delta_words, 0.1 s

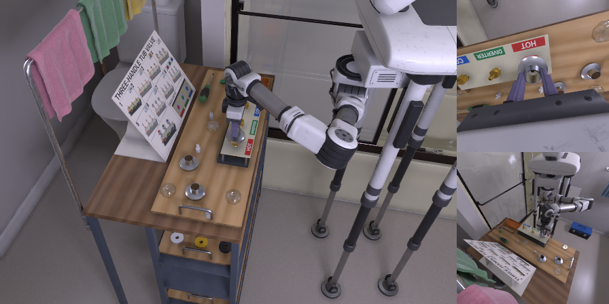R 40 955 1025, 0 100 0, -19 0 -98, 31. Camera 1096, 1 72 69, 100 -2 0

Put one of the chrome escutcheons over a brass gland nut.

R down 18 close 6
